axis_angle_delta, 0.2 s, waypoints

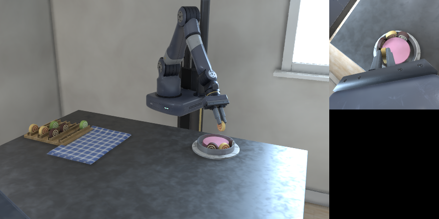R 295 523 862, 31 60 -74, 89 -45 1, 14. Base. Camera 1459 1218 1376, -71 -63 -33, -67 74 1

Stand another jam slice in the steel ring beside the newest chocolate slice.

position: -1.3 2.2 -0.5; rotation: 0.92 -0.22 0.32 0.8; gripper: 1.4
base: 0.0 0.0 0.0
